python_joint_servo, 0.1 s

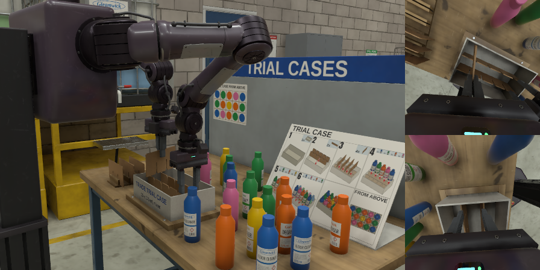R joints 96 31 -126 117 -58 -10 89, 357 -124 916, 0 0 -100, -99 14 0, 42. L joints 103 20 -117 113 -65 3 14, 381 52 990, 0 1 -100, 21 -98 -1, 2. Torso joints 835. Base. Camera -332 -934 1290, 66 72 -19, 74 -68 1
right.servo_j([1.670, 0.550, -2.192, 2.043, -1.015, -0.175, 1.554])
right.gripper.move(0.042)
left.servo_j([1.805, 0.345, -2.035, 1.979, -1.140, 0.053, 0.236])
left.gripper.move(0.002)
torso.move(0.835)
base.move(0.000, 0.000, 0.000)

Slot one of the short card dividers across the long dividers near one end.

right.servo_j([1.664, 0.548, -2.197, 2.038, -1.011, -0.178, 1.551])
left.servo_j([1.805, 0.346, -2.036, 1.978, -1.139, 0.053, 0.234])
left.gripper.move(0.000)
